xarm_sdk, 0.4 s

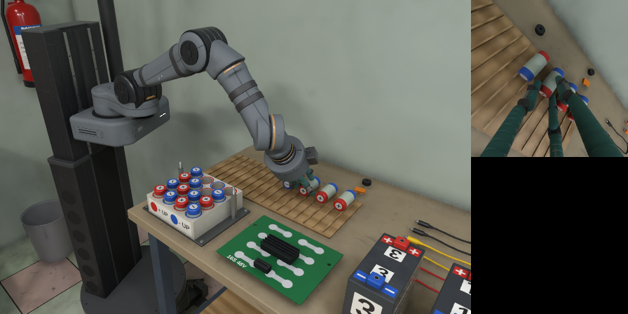R 685 -5 30, 22 61 -76, 26 71 65, 38. Base. Camera 816 -867 563, -33 82 -46, 93 37 0
arm.set_servo_cartesian([685.2, -5.5, 30.3, 139.2, -0.3, 160.0])
arm.set_gripper_position(251)
base.move(0.0, 0.0, 0.0)

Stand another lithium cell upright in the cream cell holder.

arm.set_servo_cartesian([675.0, -12.5, 82.0, 143.1, -3.9, 159.3])
arm.set_gripper_position(184)
base.move(0.0, 0.1, 0.0)
